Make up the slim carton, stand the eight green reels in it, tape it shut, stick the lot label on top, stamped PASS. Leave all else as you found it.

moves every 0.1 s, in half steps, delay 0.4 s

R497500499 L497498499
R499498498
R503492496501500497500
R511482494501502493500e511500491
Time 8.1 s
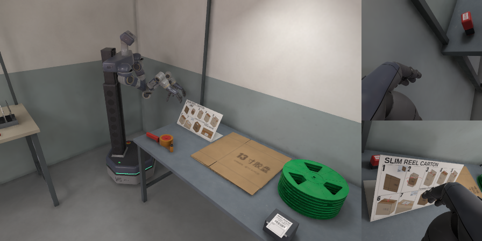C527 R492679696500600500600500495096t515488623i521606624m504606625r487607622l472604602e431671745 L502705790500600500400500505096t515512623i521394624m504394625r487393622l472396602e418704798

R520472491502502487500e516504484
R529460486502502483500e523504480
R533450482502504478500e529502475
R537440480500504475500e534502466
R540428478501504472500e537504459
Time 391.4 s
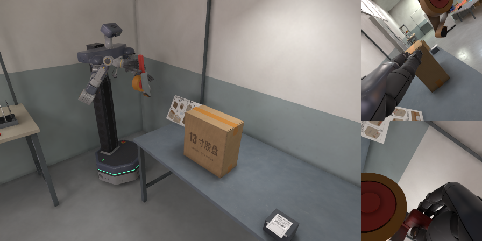C527 R437604631582516444555507583016t515531624i521563626m504562625r488560620l472559609e335654626 L433650708527588462448547571029t555396574i527357597m504347602r482355597l460377585e415685786

R481598506498482501500e486564583 L558496598
R482588505498484501500e490548574 L560494597503496501500
R487564505499488503500e496530550 L560494597503494501500
R491538505499492503500e498516526 L558496598501494502500
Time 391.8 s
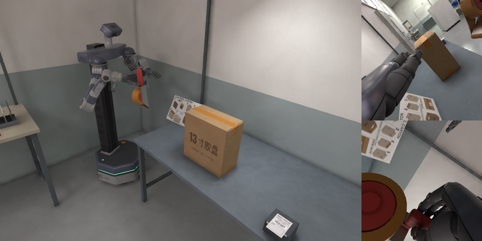C527 R433625632588517455544506589016t515531624i521563626m504562625r488560620l473559609e330670639 L445649726528589464445546570029t555396574i527357597m504347602r482355597l460377585e411686794

R495516503e498506508 L558496598501494502500
L559494595
L557494592503496501500
L551496584503494501500
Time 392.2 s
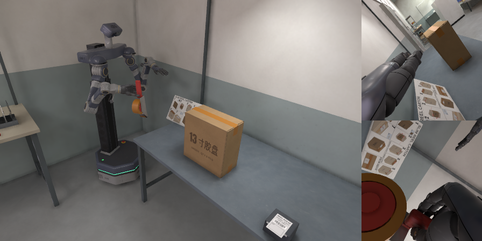C527 R430645633593517466533507594016t515531624i521563626m504562625r488560620l473559609e328682657 L461648750529590466442544568029t555396574i527357597m504347602r482355597l460377585e410685803

L536496562
L521496539
L508498518500498500500
L501500506
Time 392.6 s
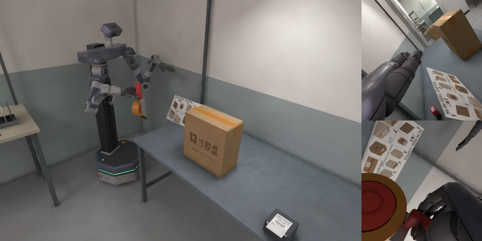C527 R430647633593517467532507594016t515531624i521563626m504562625r488560620l473559609e328682657 L474647771529590468439543567029t555396574i527357597m504347602r482355597l460377585e415681810

hold
hold
hold
hold
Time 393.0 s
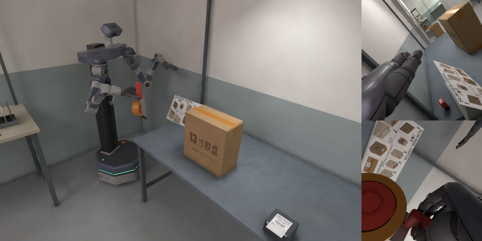C527 R430647633593518467532507594016t515531624i521563626m504562625r488560620l473559609e328682657 L478647778529590469438543566029t555396574i527357597m504347602r482355597l460377585e416680812

R497498499 L496498500
R496498497
hold
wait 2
R506504503501506502500
